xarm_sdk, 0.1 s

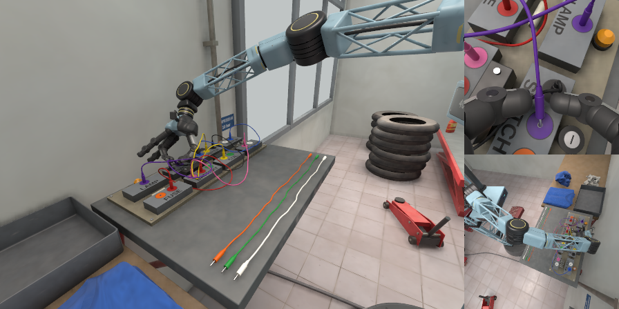R 899 -35 60, -11 67 -74, 99 17 0, 16, tips 0 -21 158, 30 125 157, 0 18 160, -30 122 159. Base. Camera 416 526 378, 39 -84 -39, -91 -40 -5
arm.set_servo_cartesian([898.9, -34.8, 59.9, 179.8, -42.5, 99.9])
arm.set_gripper_position(89)
arm.move_thumb(0.0, -21.0, 157.8)
arm.move_index(30.3, 124.7, 156.7)
arm.move_middle(0.0, 18.2, 159.8)
arm.move_ring(-30.3, 122.4, 159.0)
base.move(0.0, 0.0, 0.0)

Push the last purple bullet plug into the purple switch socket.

arm.set_servo_cartesian([898.3, -34.4, 58.6, 179.9, -41.6, 99.9])
arm.move_thumb(0.0, -20.8, 157.7)
arm.move_index(30.3, 124.8, 156.6)
arm.move_middle(0.0, 17.9, 159.9)
arm.move_ring(-30.3, 125.6, 155.9)
